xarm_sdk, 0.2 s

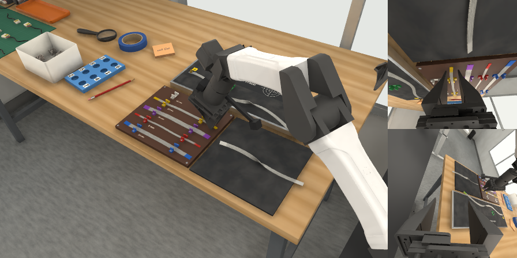R 231 -108 939, 30 80 -52, 87 0 50, 75. L 593 127 828, 44 3 -90, -6 100 0, 25. Camera 165 659 1498, 49 -51 -71, -76 -64 -7
right.set_servo_cartesian([231.3, -108.4, 938.9, 136.5, -43.8, 123.3])
right.set_gripper_position(850)
left.set_servo_cartesian([592.9, 127.1, 828.1, 179.8, 25.9, -176.8])
left.set_gripper_position(285)

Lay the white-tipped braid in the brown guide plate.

right.set_servo_cartesian([231.3, -108.5, 938.8, 136.5, -43.8, 123.3])
left.set_servo_cartesian([586.8, 128.3, 844.4, 179.9, 25.9, -176.6])
